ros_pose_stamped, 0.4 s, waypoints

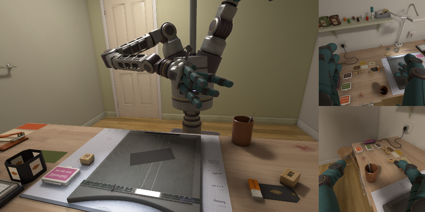R 693 200 979, 30 92 -27, 95 -30 2, 167, tips 0 -98 232, 37 164 207, 0 97 235, -37 161 210. L 715 355 1292, 93 -5 -37, -8 -99 -8, 202, tips 0 120 232, 37 -117 234, 0 -117 234, -37 -117 234. Camera 1368 179 1120, -90 -32 -31, -31 95 -5
right_pose: {position: {x: 0.6931, y: 0.2004, z: 0.9787}, orientation: {x: -0.641, y: -0.474, z: -0.491, w: 0.352}}
right_gripper: {position: 0.1666}
right_thumb: {thumb_x: 0.0000, thumb_y: -0.0978, thumb_z: 0.2324}
right_index: {index_x: 0.0368, index_y: 0.1637, index_z: 0.2068}
right_middle: {middle_x: 0.0000, middle_y: 0.0970, middle_z: 0.2350}
right_ring: {ring_x: -0.0368, ring_y: 0.1608, ring_z: 0.2097}
left_pose: {position: {x: 0.7152, y: 0.3547, z: 1.2916}, orientation: {x: -0.826, y: 0.056, z: -0.561, w: 0.009}}
left_gripper: {position: 0.2017}
left_thumb: {thumb_x: 0.0000, thumb_y: 0.1196, thumb_z: 0.2318}
left_index: {index_x: 0.0368, index_y: -0.1169, index_z: 0.2345}
left_middle: {middle_x: 0.0000, middle_y: -0.1169, middle_z: 0.2345}
left_ring: {ring_x: -0.0368, ring_y: -0.1169, ring_z: 0.2345}

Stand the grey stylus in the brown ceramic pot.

right_pose: {position: {x: 0.6931, y: 0.2010, z: 0.9788}, orientation: {x: -0.641, y: -0.474, z: -0.491, w: 0.352}}
right_gripper: {position: 0.2017}
right_thumb: {thumb_x: 0.0000, thumb_y: -0.1187, thumb_z: 0.2324}
right_index: {index_x: 0.0369, index_y: 0.1633, index_z: 0.2073}
right_middle: {middle_x: 0.0000, middle_y: 0.1170, middle_z: 0.2351}
right_ring: {ring_x: -0.0369, ring_y: 0.1656, ring_z: 0.2051}
left_pose: {position: {x: 0.7149, y: 0.3551, z: 1.2916}, orientation: {x: -0.826, y: 0.056, z: -0.561, w: 0.010}}
